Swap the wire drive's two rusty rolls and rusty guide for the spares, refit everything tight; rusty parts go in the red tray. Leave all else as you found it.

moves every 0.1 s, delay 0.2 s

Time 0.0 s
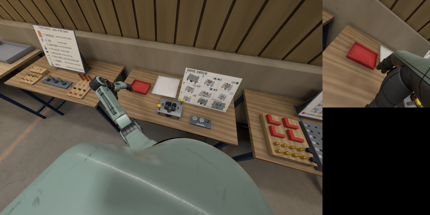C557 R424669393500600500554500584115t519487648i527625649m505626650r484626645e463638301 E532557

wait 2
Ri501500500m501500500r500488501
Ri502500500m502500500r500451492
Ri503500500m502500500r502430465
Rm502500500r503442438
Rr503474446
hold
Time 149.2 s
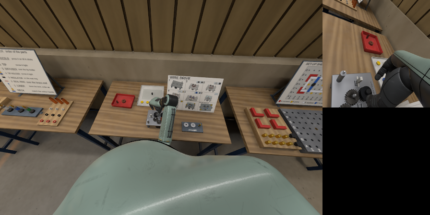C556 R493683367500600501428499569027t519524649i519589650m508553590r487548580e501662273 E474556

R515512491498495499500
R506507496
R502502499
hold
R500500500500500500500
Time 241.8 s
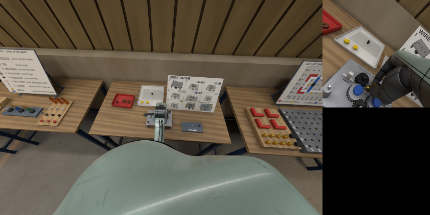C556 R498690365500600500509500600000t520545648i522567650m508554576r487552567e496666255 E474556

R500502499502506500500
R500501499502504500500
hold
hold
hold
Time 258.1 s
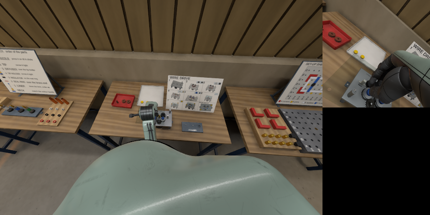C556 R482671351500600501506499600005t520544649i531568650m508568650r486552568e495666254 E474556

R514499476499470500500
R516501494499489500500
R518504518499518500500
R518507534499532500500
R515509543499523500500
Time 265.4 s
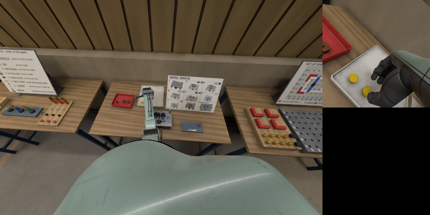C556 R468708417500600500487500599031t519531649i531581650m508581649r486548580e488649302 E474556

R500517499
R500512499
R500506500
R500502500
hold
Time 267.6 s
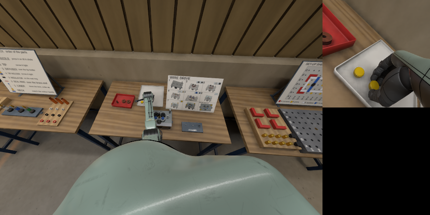C556 R468717416500600500487500599020t519538648i531577649m508576649r486549572e488649302 E474556

R500466496500492500500m499495498r500501497
R501459489499487500500t502512497
R503456481499484500500t502513497i499492498m500494498r500501498
R504458474499482500500t502515496m500494498r500501499
R504462467499482500500i498491497
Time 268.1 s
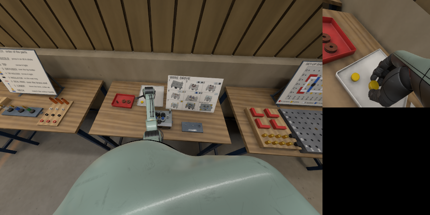C556 R468698412500600501470499595019t519538648i531577650m508575649r486551568e490651299 E474556

R505466462499482500500t502515495r500501500
R505470458499482500500
R506475456498482500500
R506479454498482500500
R506482452498482500500
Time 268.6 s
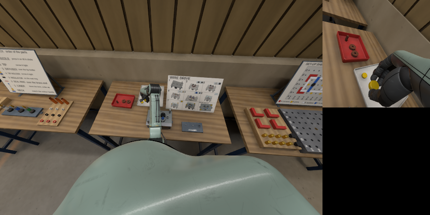C556 R470680391501600502440499580018t519538648i531577650m508575649r486552567e495657290 E474556

R506485451498481500500
R506491450498481500500
R506497449498482500500
R506506454498483500500
R505516464498484500500
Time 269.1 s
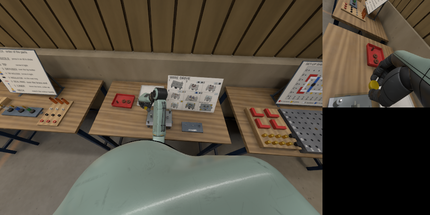C556 R473673367500600502418499557018t519538648i531577650m508575649r486552567e497660281 E474556

R503521476498488500500
R501520489498494500500
R501514498t502512497i499492498m500495498
R501506500499499500500t502510497i499493498m500496498
hold
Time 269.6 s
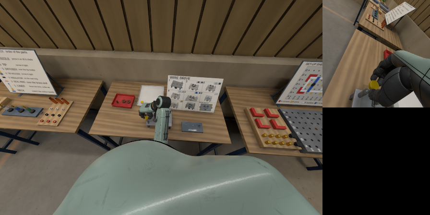C556 R475681353500600501408500539019t519538648i531577650m508575649r486552567e498663270 E474556

hold
R501504500500488500500m500496499
R502507500500478500500
R502509501500483500500t502511497
R501510501499494500500t502513497i499492498m500495498
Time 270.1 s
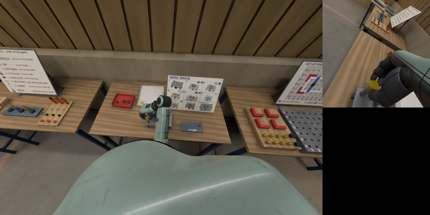C556 R475683353500600501403500523019t519538648i531577650m508575649r486552567e498662274 E474556

R500506499499509500500t502515496i498491498m500494498
R500501499500523500500
R500500498500534500500
R500500498500540500500t503515496i499491497
R500501498501541499500
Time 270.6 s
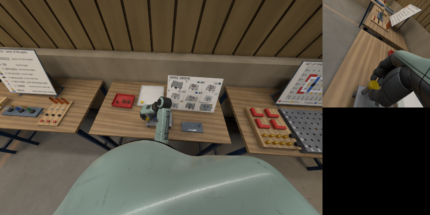C556 R476686353500600499408500539019t519538648i531577650m508575649r486552567e498663270 E474556

R499500498501538499500
R499500498501536500500
R499500498501535500500
R499500498500534500500
R499500499500533500500
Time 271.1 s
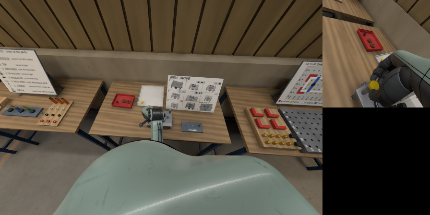C556 R476686352500600500457500590018t518538648i531576650m508575649r486552567e496666251 E474556

R499500499500533499500
R499500499500533499500
R498499499500533500500
R498499499500534500500
R498498499500535499500
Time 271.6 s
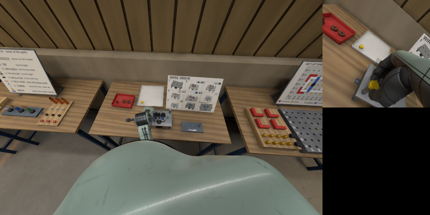C556 R475686352500600499519501598018t519538648i531577650m508575649r486552567e496666247 E474556

R498497499500531499500
R499498500500518500500
R499498500500506500500
Rt504515496i498490497m500493497
hold
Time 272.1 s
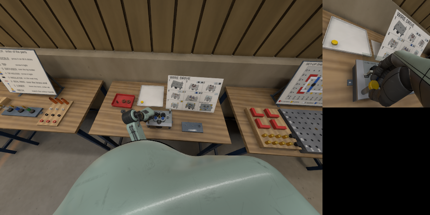C556 R475686352500600500563500578018t519539648i532577650m508575650r486552567e492666254 E474556

R500500500
hold
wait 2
R500500500
hold
hold
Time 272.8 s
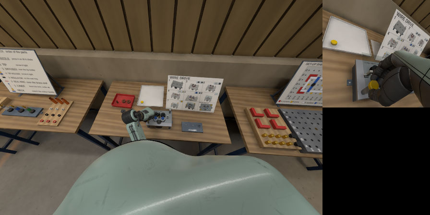C556 R475686352500600500563500578018t519538649i531577650m508575649r486552567e492666255 E474556

hold
Rt504513496i498492498m499495498
Rt501505499i499496499m500498499
Rt499500500i501500500m501500500
Rt500499500i500501500m501501500
Rm500501500
Rt500499500i499501500m500501500
Rt500498500i500502500m500502500
Rt500496500i500504500m500504500
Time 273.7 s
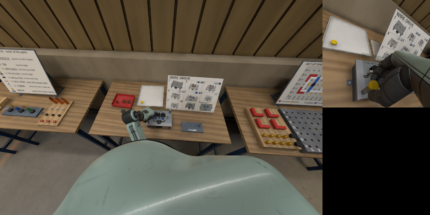C556 R475686352500600500563500578023t519536649i531579650m508577650r486552567e492666255 E474556

Rt500497500m500504500
Rt500498500i500501500m500502500r500499502
R500500500500499500500t500499500i500499500r500498506
R500499500500487500500t500499500i500498500r500497508
R500498501500471500500r500498508
R500498501500465500500i499499500r500499506
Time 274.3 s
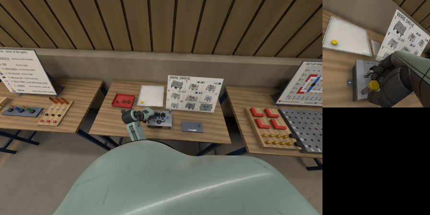C556 R475686352500600500560500580029t519533649i531582650m509581650r486550572e492666255 E474556

R501499500500465500500
R501501500501466501500r500500502
R500501502501466501500
R500500498501472500500
R498500490500485500500
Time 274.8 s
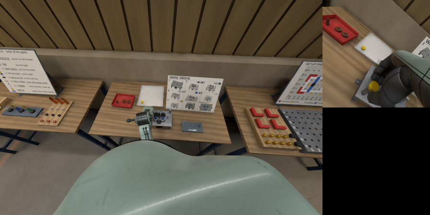C556 R475686352500600500500500600029t519532649i530580650m509581650r486548579e496666247 E474556

R499501486
R505501492500500501500
R511502496m500494499
R516502496i500495499m499492499
R515502502i499492499m499492499
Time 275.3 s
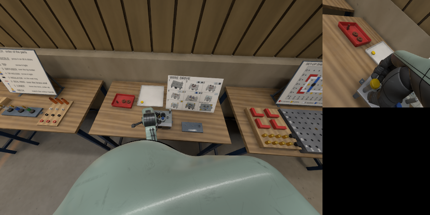C556 R477686349500600501480499598035t519532649i532587651m509586651r486548579e496666243 E474556

R505502521i498487498m500496499
R495501530i497485497m500501500
R489500517i499495499
R487500500i500502500
R485499494t504504499m500501500
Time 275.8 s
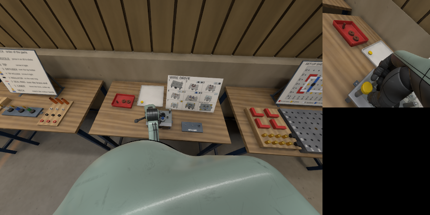C556 R478686358500600500481500598030t517529649i530577649m508579650r486548579e495666251 E474556

R483500496t508506500i500503501
R481500501t511509500
R485500497t511512499
R497501479t507514498
R507501469t501506499
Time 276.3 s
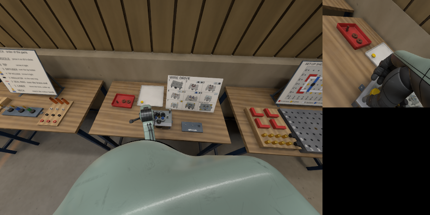C556 R470686355500600500481500598031t522530649i530581650m508581650r486548579e495666250 E474556

R512499482t497498500
R514500498
R516502504t497496501m499486497
R516501502m499484496
R518501498t499499500m499485496
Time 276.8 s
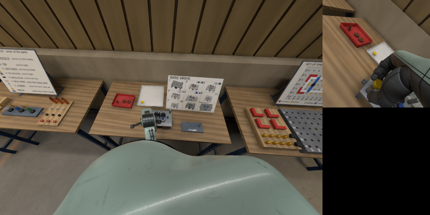C556 R474686349500600501480499598034t521533648i531581650m509591652r486548580e497666243 E474556

R515501502i499493499m499488496
R505501521i498488498m500493498
R495501530i498486497m500503501
R489500518i499495498m500506502
R487500501i500501500m500506502
